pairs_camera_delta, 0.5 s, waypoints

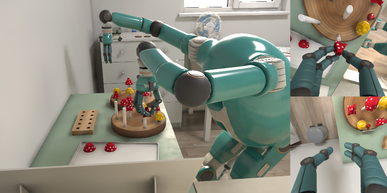R -205 -211 1418, 2 93 37, -3 37 -93, 28, tips 0 -23 146, 12 22 146, -12 22 146. L 11 59 958, 2 93 36, 93 -15 34, 11, tips 0 16 146, 12 -19 147, -12 -5 145. Base. Camera 528, -1 -93 -37

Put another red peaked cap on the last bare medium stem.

R: position x=+0 y=+0 z=+0 grip=+1 thumb thumb_x=+0 thumb_y=-1 thumb_z=+0 index index_x=+0 index_y=+0 index_z=+0 middle middle_x=+0 middle_y=+0 middle_z=+1 | L: position x=-5 y=-2 z=+10 grip=-11 thumb thumb_x=+0 thumb_y=-3 thumb_z=-1 index index_x=+0 index_y=+5 index_z=-1 middle middle_x=+0 middle_y=-1 middle_z=+1 | base forward=+0 left=+0 turn_left=+0.0
